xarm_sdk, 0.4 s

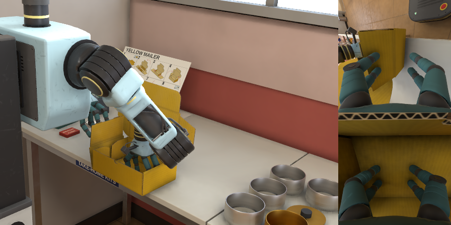R 392 -56 797, 0 0 -100, 1 100 0, 58, tips 19 -37 131, 19 37 131, -19 37 131, -19 -37 131. L 386 160 900, -4 -68 -73, 4 73 -68, 60, tips 19 38 131, 19 -38 131, -19 -38 131, -19 38 131. Base. Camera -592 -978 1520, 72 60 -35, 65 -76 6
right.set_servo_cartesian([391.5, -55.8, 796.9, -179.8, -0.1, 179.4])
right.set_gripper_position(441)
right.move_thumb(18.6, -36.7, 131.0)
right.move_index(18.6, 37.4, 130.8)
right.move_middle(-18.6, 37.2, 130.5)
right.move_ring(-18.6, -36.8, 130.9)
left.set_servo_cartesian([385.8, 160.4, 900.4, -136.9, -0.3, 176.9])
left.set_gripper_position(456)
left.move_thumb(18.8, 38.0, 131.4)
left.move_index(18.6, -38.1, 131.3)
left.move_middle(-18.6, -38.4, 130.9)
left.move_ring(-18.6, 38.0, 131.2)
base.move(0.0, 0.0, 0.0)

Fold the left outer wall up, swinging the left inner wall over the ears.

right.set_servo_cartesian([390.9, -57.4, 786.0, -180.0, -0.2, 179.2])
right.set_gripper_position(411)
right.move_thumb(18.5, -34.5, 131.3)
right.move_index(18.6, 36.8, 131.5)
right.move_middle(-18.6, 37.1, 131.5)
right.move_ring(-18.6, -38.9, 131.6)
left.set_servo_cartesian([392.9, 99.3, 880.3, -140.3, 0.0, 179.4])
left.set_gripper_position(459)
left.move_thumb(18.8, 38.1, 131.4)
left.move_index(18.6, -38.5, 131.3)
left.move_middle(-18.6, -40.3, 131.0)
left.move_ring(-18.6, 38.3, 131.2)
